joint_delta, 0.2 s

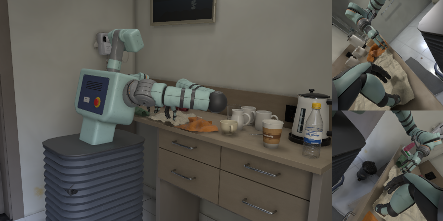R joints 68 72 -47 136 110 -69 12, 383 -108 886, 4 0 -100, 10 99 0, 37, tips 13 14 105, 18 64 105, 3 64 105. L joints 75 69 -54 125 114 -68 6, 427 96 885, 0 0 -100, -12 99 0, 41, tips 13 -12 104, 18 -66 105, 3 -66 105. Torso joints 151. Base. Camera -782 -1291 1259, 68 71 -20, 73 -69 2

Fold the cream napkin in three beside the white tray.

R537484496469548476494501t500500500i500500500m500500500 L513504506503528489492499t500499500i500500500m500500500 B500500500
